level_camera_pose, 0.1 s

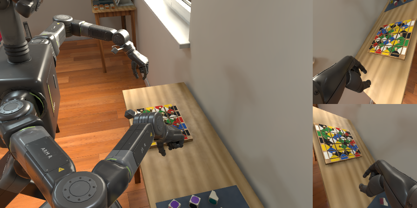R 31 663 639, 0 100 0, 67 0 75, 10, tips 15 29 124, 15 65 125, 6 43 73, -10 40 66, -21 40 59. L -90 663 1162, 0 100 0, -93 0 38, 11, tips 15 -28 125, 15 -66 126, 6 -43 74, -10 -40 66, -21 -39 59. Base. Camera 781, -1 58 81, 100 1 0
R508666410500600500567500575010t500500500i500500500m500500500r500500500l500500500 L478666541500600500407500538011t500500500i500500500m500500500r500500500l500500500 B500500500

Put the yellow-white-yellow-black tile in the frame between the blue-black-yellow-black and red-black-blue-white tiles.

R508666409500600500567500574011i500499500m500501502l500499501 Lt500501500r500500499
